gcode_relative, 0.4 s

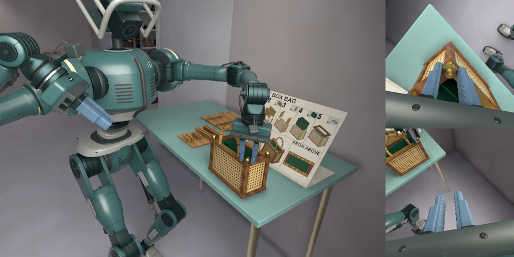R 353 -276 1118, 50 50 -71, 71 -70 1, 17. L 531 87 934, 0 1 -100, -97 -25 0, 25. Base. Camera 809 -547 1321, -57 72 -40, 78 63 2

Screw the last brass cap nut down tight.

T2 G91 G1 X0.0 Y0.1 Z0.0 A-0.2 B-0.3 C51.1 S25.4
